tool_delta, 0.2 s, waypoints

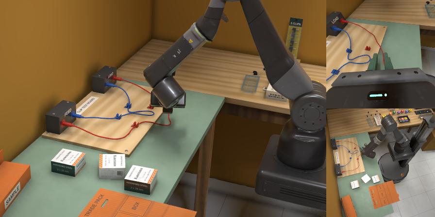R 52 797 1621, 0 57 82, 100 0 0, 18. Base. Camera 1662, 2 45 89, 100 -5 0

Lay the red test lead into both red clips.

R499505504497502502500 B500500500
